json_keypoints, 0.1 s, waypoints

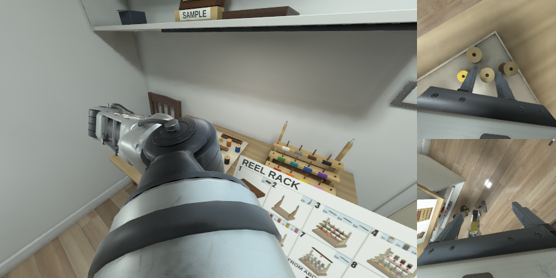R 386 -314 264, 0 0 -100, 0 -100 0, 110. L -70 634 44, -42 0 -91, 0 100 0, 40. Base. Head 80 37. Camera 55 86 562, 14 79 -60, 98 -17 0
{"right": {"points": [386.3, -314.2, 384.0, 386.4, -249.2, 264.0, 386.2, -379.2, 263.9]}, "left": {"points": [-19.2, 633.6, 152.4, -70.1, 663.7, 43.7, -70.4, 603.7, 43.8]}, "base": [0.0, 0.0, 0.000], "head": [1.397, 0.646]}

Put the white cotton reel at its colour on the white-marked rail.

{"right": {"points": [386.9, -313.9, 383.9, 387.0, -248.9, 263.9, 386.8, -378.9, 263.9]}, "left": {"points": [-20.5, 634.3, 153.0, -70.6, 643.8, 43.9, -70.5, 623.7, 43.9]}, "head": [1.395, 0.646]}
